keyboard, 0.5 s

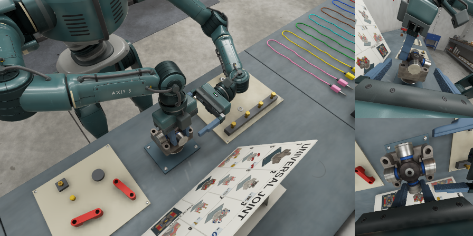R 12 588 327, 13 98 -16, 78 0 63, 34. L 40 595 392, -78 14 -60, -61 0 79, 110. Base. Camera 716, 1 83 55, 100 -1 0

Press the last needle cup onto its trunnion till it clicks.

R> d1 f5 s1 i7 j6 x6 L> a20 f4 s15
